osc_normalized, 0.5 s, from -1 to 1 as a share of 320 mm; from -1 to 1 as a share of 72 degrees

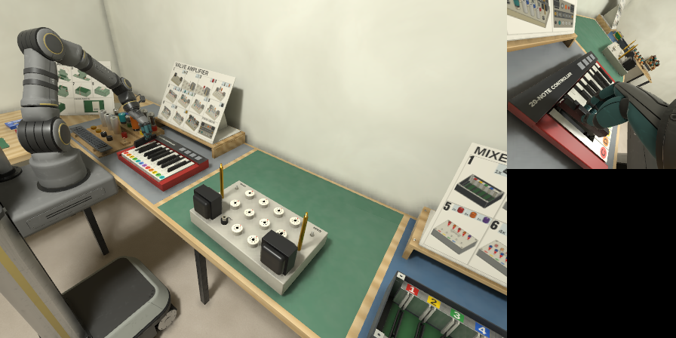R 408 79 89, 0 1 -100, -2 -100 -1, 5, tips 12 32 105, 19 49 105, 4 51 107. Base. Camera -95 -899 610, 66 50 -56, 63 -78 5

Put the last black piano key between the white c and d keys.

[0.003, 0.005, -0.037, -0.038, 0.039, -0.073, 1.00, 0.000, 0.000, 0.000, 0.000, 0.000, 0.000, 0.000, 0.000, 0.000, 0.000, 0.000, 0.000]
